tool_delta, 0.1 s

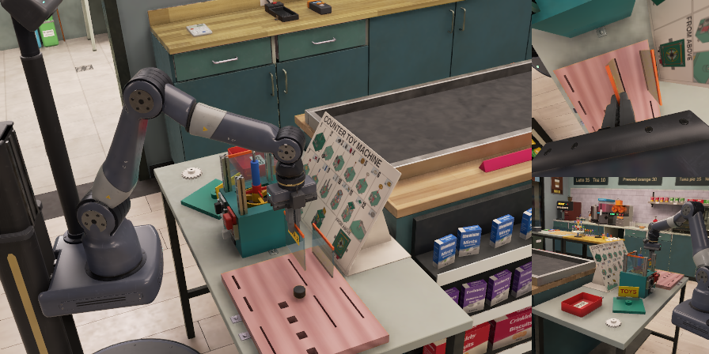R 7 862 1257, 0 100 0, 93 0 36, 3. Base. Camera 1805, -4 50 87, 100 7 0

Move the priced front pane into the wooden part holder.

R495501518500500500497 B500500500
